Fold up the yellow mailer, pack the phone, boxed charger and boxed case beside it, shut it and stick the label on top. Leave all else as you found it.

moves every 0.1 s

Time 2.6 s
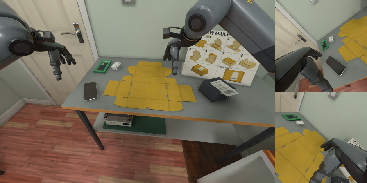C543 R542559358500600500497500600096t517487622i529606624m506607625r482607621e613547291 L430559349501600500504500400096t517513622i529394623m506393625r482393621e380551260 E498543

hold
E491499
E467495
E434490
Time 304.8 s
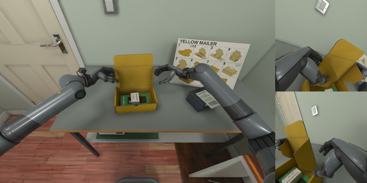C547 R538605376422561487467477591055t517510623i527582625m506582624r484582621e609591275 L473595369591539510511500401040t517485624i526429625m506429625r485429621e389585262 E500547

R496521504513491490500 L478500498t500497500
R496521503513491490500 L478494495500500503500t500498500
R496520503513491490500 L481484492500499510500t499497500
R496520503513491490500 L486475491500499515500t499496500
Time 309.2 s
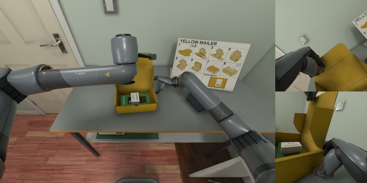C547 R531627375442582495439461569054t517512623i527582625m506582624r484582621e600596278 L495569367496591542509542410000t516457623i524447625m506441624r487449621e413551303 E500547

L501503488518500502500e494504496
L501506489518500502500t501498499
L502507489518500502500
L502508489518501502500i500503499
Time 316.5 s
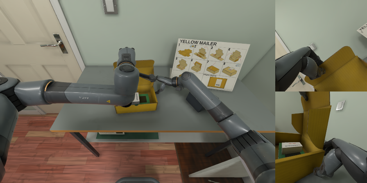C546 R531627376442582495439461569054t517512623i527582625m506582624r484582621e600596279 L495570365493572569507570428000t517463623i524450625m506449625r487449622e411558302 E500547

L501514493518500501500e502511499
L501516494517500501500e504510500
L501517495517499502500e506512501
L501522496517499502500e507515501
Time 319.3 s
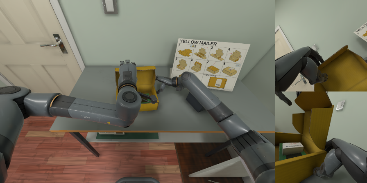C547 R531627376442582495439461569054t517512623i527582625m506582624r484582621e600596278 L497577354493569572507572431037t517481624i526428625m506426625r485426621e411564301 E500547

L499472510482499498500i500499500
L498474514482499498500i500498500
L498478519482500498500e506484506
L498483522482500498500e506484506
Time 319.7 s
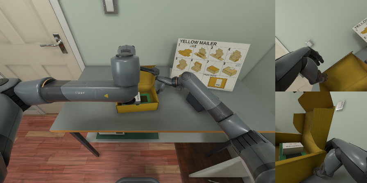C547 R531627376442582495439461569054t517512623i527582625m506582624r484582621e600596278 L496566359495586550509550414038t517481624i526427625m506426625r485426621e413558303 E500547

L497490525482500498500
L497499525482500498500
L498510523483500499500
L498518518483500499500
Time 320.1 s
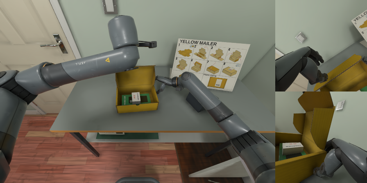C547 R531627376442582495439461569054t517512623i527582625m506582624r484582621e600596278 L495566369497597524509524403038t517481624i526426625m506426625r485426621e417555305 E500547

L499523506485500498500
L500525494487500498500
L500527491486500499500
L500528493485500499500e504507501
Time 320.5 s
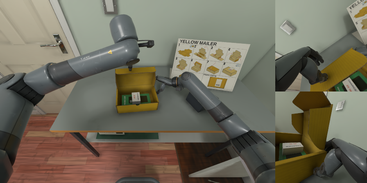C547 R531627376442582495439461569054t517512623i527582625m506582624r484582621e600597279 L495577368500600501509501400037t517480624i526426625m506426625r485426621e419558306 E500547

L501529493488500499500e500506499
L501527490492500499500t499500500e498511497
L501522484500500500500e493513494
L501520479508500501500
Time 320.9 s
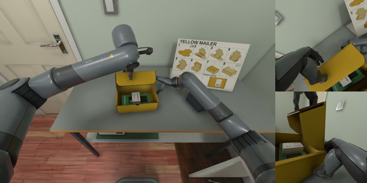C547 R531627376442582495439461569054t517512623i527582625m506582624r484582621e600596278 L496587363501599490509490401039t517482623i526426625m506426625r485426621e418562305 E500547

L501519478513499501500
L502520479515500501500t500498500
L502519481517500502500t500497500
L501518484519500502500t500496500
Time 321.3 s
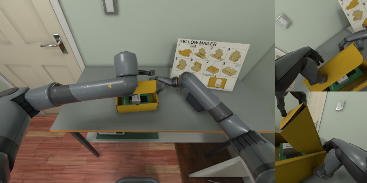C547 R531627376442582495439461569054t517512623i527582625m506582624r484582621e600597279 L497594354499599511510511401040t516483624i526426625m506426625r485426621e413568301 E500547

L501517486519500502500
L501516486519500502500t500495500
L501516487519500502500e497509495
L501515489518501501500t501496500
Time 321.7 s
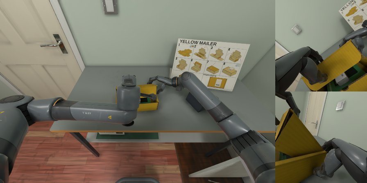C547 R531627376442582495439461569054t517512623i527582625m506582624r484582621e600596279 L497601349495592538509538408038t516481624i526426625m506426625r485426621e411572298 E500547

L501510494511501501500
Ri500501500 L500504499504500500500
hold
L500500501
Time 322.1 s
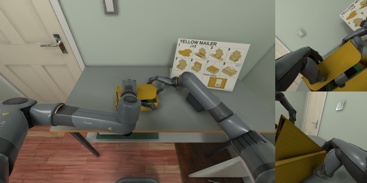C547 R531627376442582495439461569054t517512623i527582625m506582624r484582621e600596279 L497603348495588546509547412038t517480624i526426625m506426625r485426621e411574297 E500547

hold
Rt500503500i500497500m500497500r500497500 L500501500502500500500
Rt500508500i499492500m500492500r501492500 L503507498506500501500m500501499
Rt500512500i499488500m500488500r501488500 L505514496508500501500
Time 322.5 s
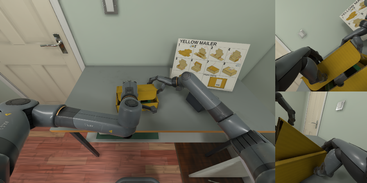C547 R531627376442582495439461569048t516514624i527580625m506577624r485577621e600596279 L498605347494586551508551415038t516480624i526426625m506426624r485426621e412575297 E500547

Rt501500500i500499500m500495500r500495500 L506513495501501500500
Rt502507499i500496499m500502499 L505508495491501499500
Rt503516497i499491498m500502499 L503504496486500498500i500502499
Rt503523496i499487498m500499499 L502502496483500498500t502496499e500497501
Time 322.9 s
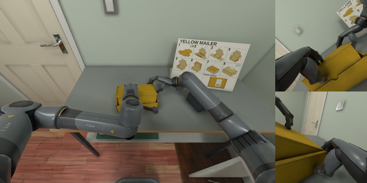C547 R531627376443582495439461569042t516519623i526579624m506575624r485574621e600596278 L499608344495592539509539408040t517481624i526425625m506424624r485426621e413577297 E500547

L502502496482500498500m500503500e500495502
Rt503519496i499484498m500494499r500496500 L501503497483500498500t501497499i500502500
Ri499484497m500493499r501494500 L501507496484500498500m500503500
R499499500t502512497i499484497m500493499r501493499 L500511496486500498500i500500501
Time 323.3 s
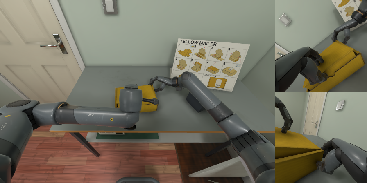C547 R531627376443582495439462570019t517533621i526569624m506568623r485570621e600596278 L500611342498599515510515402036t518479623i526427624m506426624r485426621e413577297 E500547

R504494505500499500500t502511497i499486497m500494500r500494499 L500511497490500499500t500498500
R510488510t502510498m500495500r500495500 L500510499494500499500
R518480510t501507498i500496499r500496500 L500510500497500500500t500500501i500499500m500499500
R525473508t499484505i501510503m500504502r500503500e511485505 L500509500498500500500t499502501
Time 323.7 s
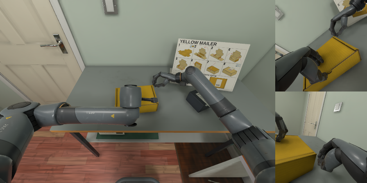C547 R537621379443582495439462569001t518543619i525558621m506562623r486564621e601594281 L500615341499600506510506401035t518478623i526426625m506427624r485426621e414578296 E500547

R531467501 L500505499
R528470498501500500500i501508503 Lt499502500
R514486498i500502501
R502498500m500501500 Li500501500
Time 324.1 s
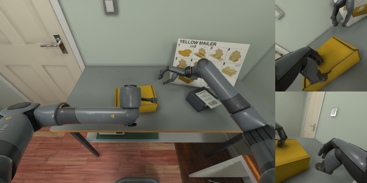C546 R546611379443582496439461569026t517526624i525568625m506567625r485568621e606589280 L500615341500600506510506401038t517481624i526425625m506426624r485426621e413579296 E500547

hold
L500500501500500500500i500501500
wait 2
R500500500
hold
R501499500 L500501500
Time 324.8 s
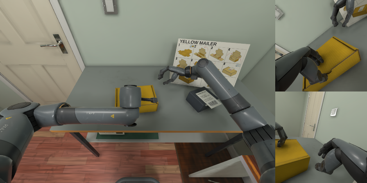C547 R546611379443582495439461569026t517525624i525568625m506568625r485568621e606589280 L500615341500600507510506401038t517481624i526426625m506426624r485426621e413579296 E500547

R505496499 L500503500499500500500
R512492495501501499500 L500501500
R527489485505505499500 L500490500498501501500t500499500
R540488475508508499500 L498480501499503501500
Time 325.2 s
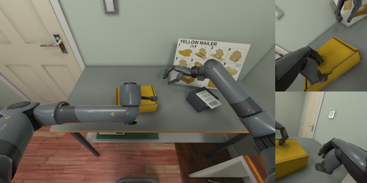C547 R554607374444583502442458570026t517525624i525568625m506568625r485569621e611588274 L500612341500600505509505401038t517481624i526426625m506426624r485426621e414578296 E500547

R545490468509509499500 L493477504500508500500
R544493466510510499500 L486482507499514500500
R543495466510510499500 L482489510499517500500
R543496467510510499500 L481494511499517500500
